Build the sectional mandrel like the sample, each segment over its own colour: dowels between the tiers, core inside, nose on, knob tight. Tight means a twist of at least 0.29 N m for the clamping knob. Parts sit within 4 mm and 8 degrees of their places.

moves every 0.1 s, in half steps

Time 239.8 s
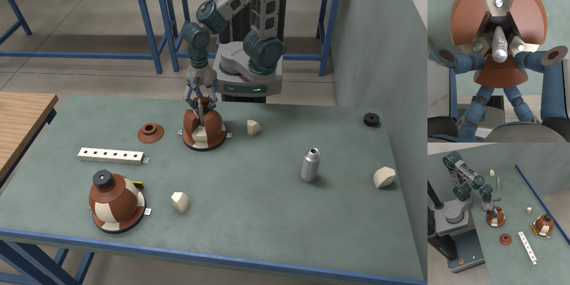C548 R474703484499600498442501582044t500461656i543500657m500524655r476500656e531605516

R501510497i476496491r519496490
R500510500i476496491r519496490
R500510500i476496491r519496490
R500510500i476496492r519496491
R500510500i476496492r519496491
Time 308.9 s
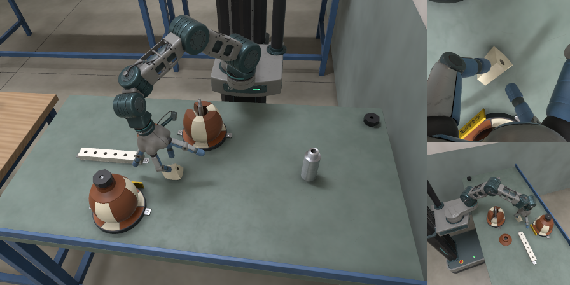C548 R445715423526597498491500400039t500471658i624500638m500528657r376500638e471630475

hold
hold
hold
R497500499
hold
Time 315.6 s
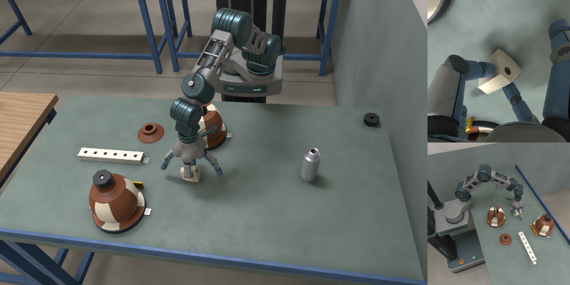C548 R463724421492600499488498401024t500479656i597500656m500522656r403500656e503626474

R498506501
hold
R500500500
hold
hold
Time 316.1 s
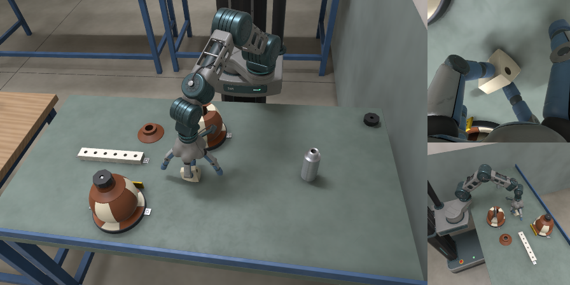C548 R463724421492600499488498401024t500479656i597500656m500522656r403500656e503626474

hold
R500500500
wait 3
Rt500507497m500489495
Rt500503499m500495498
Rt500499500m500501500
Rt500497500m500503500
Rt500496500m500504500
hold
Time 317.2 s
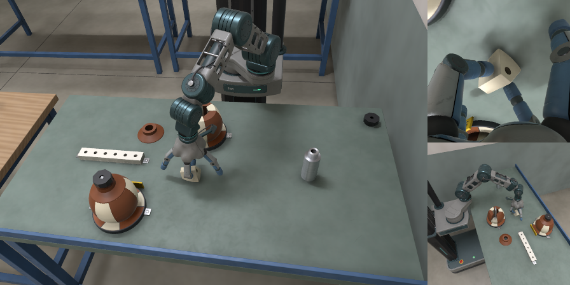C548 R463724421492600499488498401029t500476656i597500656m500525657r403500656e503626474

Rt500498500i505500498m500503500r495500498
Rt500498500i512500493r488500493
Rt500497501i515500491m500502500r485500491
Ri515500491m500502501r485500491
Rt500497502i515500489r487500490
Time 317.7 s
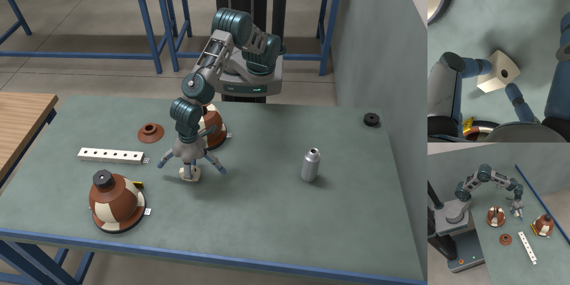C548 R463724421492600499488498401037t500472657i612500648m500528657r389500648e503626474

Rt500498501i511500491r489500491
Ri507500494r492500493
Ri504500496
R504508503501500497500
R509514504503498494500
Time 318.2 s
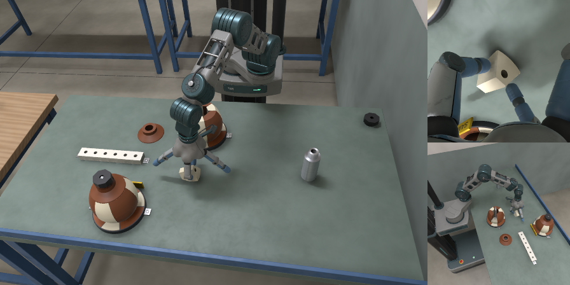C548 R463725421493600499488498401040t500471658i623500639m500529658r377500639e503626474

R506500503504498491500i501500499
R502476499501498490500
R498466501501500490500
R498472501501500493500
R500486500500500496500
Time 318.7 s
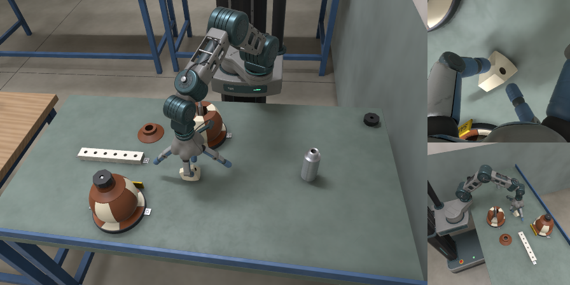C548 R464720421501600501489501401040t500471658i624500638m500529658r376500638e500625475

hold
hold
hold
R497490499500500496500
R497482499500498491500
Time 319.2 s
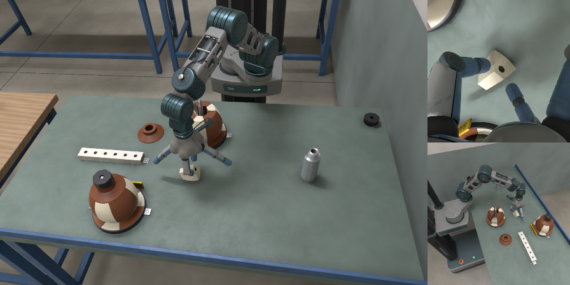C548 R464718421503600501489501401040t500471658i624500638m500529658r376500638e500625475

R491480500499496485500
R488482499498494479500
R484486500496494475500
R485494501496494475500
R489500501498494479500
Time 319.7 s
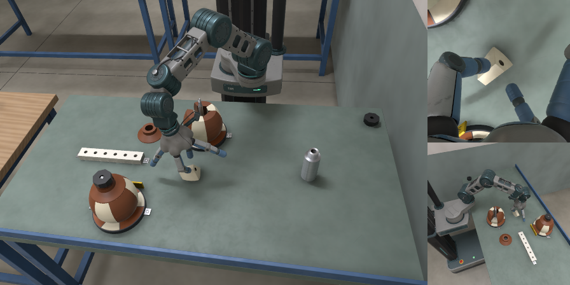C548 R461715421521598499495501400040t500471658i624500638m500529658r376500638e488626475

R494504501499496485500
hold
hold
hold
hold
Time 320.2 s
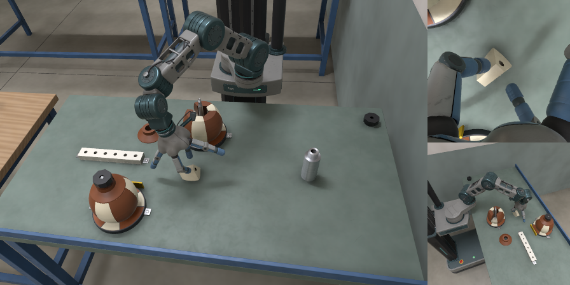C548 R461715421526597499496500400040t500471658i624500638m500529658r376500638e482627475

hold
hold
hold
R498510501
R498520501
R501530502500502500500
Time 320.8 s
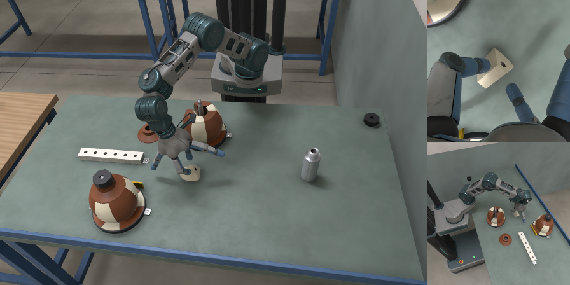C548 R461718421526596499496500400040t500471658i624500638m500529658r376500638e482628474

R501534502
R500532500500502500500
R500524500
R500512500
hold
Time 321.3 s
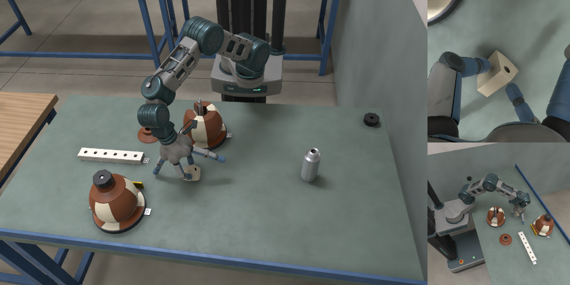C548 R461724421526596499495500400040t500471658i624500638m500529658r376500638e482630473

hold
Rt500506500m500494500
Rt500503499m500498499
Rt500505498i498500502m500492497r502500502
Rt500505500i500500501m500495500r499500500
Rt500503501m500497501
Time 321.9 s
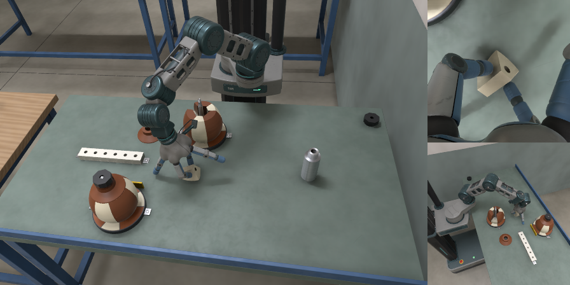C548 R461724421526596499495500400028t500476656i623500639m500523656r377500639e482630473

Rt500502501i501500499m500501501
Rt500501499i499500500m500497498
Rt500504497i497500503m500491495r503500503
Rt500508496i493500506m500485493r507500506
Rm500487494r507500506
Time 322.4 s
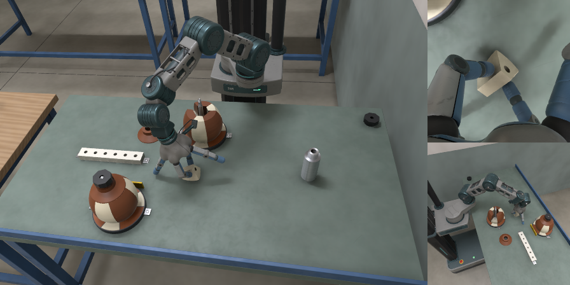C548 R461724421526596499495500400024t500478656i621500641m500521656r379500641e482630473

Ri493500505r507500506
Ri493500505r507500505
Ri493500505r507500505
Ri493500505r507500505
Ri493500505r507500505
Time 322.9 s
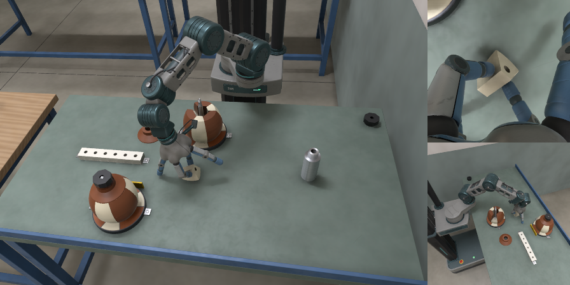C548 R461724421526596499495500400024t500479656i611500649m500521656r389500649e482630473

Ri493500504r507500504
Ri493500504r503500502
R500500500499500503500
R508496498501500518500i494500503r502500501
R519492497503500535500r501500500
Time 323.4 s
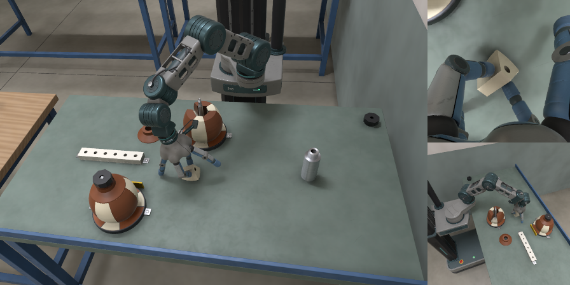C548 R461724421522598499494500400024t500479656i602500654m500521656r394500652e485629473

R526490497503500544500
R523490501502500546500i497500501r502500501
R521492500502500546500r504500502e599490506
R524492498503500548500
R526494497504500546500
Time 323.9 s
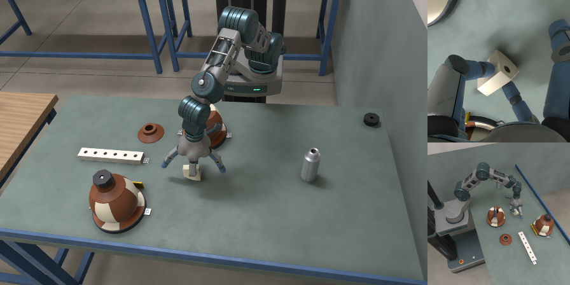C548 R466722421483598501494500400023t500479656i597500656m500521656r399500654e510625475

R522496499503500539500r503500501
R518500499
R518502499501500506500r503500501
R515504499502500499500
R517502498501500497500
